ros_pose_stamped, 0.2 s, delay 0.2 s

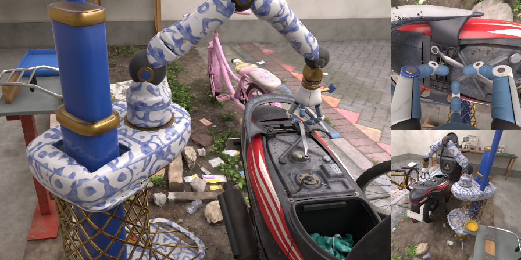R 473 -334 85, 17 10 -98, -85 -49 -20, 30, tips 0 -23 133, 20 12 133, -19 11 133. Base. Camera -696 -799 705, 68 55 -49, 64 -77 3
pose: {position: {x: 0.4732, y: -0.3337, z: 0.0848}, orientation: {x: -0.863, y: 0.496, z: -0.046, w: 0.087}}
gripper: {position: 0.0297}
thumb: {thumb_x: 0.0000, thumb_y: -0.0229, thumb_z: 0.1326}
index: {index_x: 0.0202, index_y: 0.0116, index_z: 0.1328}
middle: {middle_x: -0.0194, middle_y: 0.0111, middle_z: 0.1329}
base: {forward: 0.0000, left: 0.0000, turn_left: 0.000}

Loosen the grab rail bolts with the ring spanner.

pose: {position: {x: 0.4770, y: -0.3370, z: 0.0826}, orientation: {x: -0.856, y: 0.492, z: -0.073, w: 0.137}}
gripper: {position: 0.0298}
thumb: {thumb_x: 0.0000, thumb_y: -0.0233, thumb_z: 0.1331}
index: {index_x: 0.0203, index_y: 0.0117, index_z: 0.1327}
middle: {middle_x: -0.0195, middle_y: 0.0111, middle_z: 0.1329}
